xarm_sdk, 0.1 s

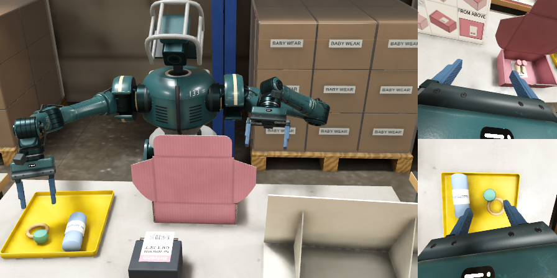R 636 -373 112, 37 9 -92, 26 -97 1, 69. L 455 288 189, 79 -16 -59, -20 -98 0, 107. Base. Camera 1671 96 827, -89 1 -45, 2 100 -1
right.set_servo_cartesian([636.4, -372.6, 112.2, 179.6, -22.6, 15.0])
right.set_gripper_position(532)
left.set_servo_cartesian([454.6, 287.7, 188.6, 180.0, -54.1, -11.6])
left.set_gripper_position(827)
base.move(0.0, 0.0, 0.0)

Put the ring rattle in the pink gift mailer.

right.set_servo_cartesian([649.0, -385.8, 111.6, 179.2, -22.9, 16.7])
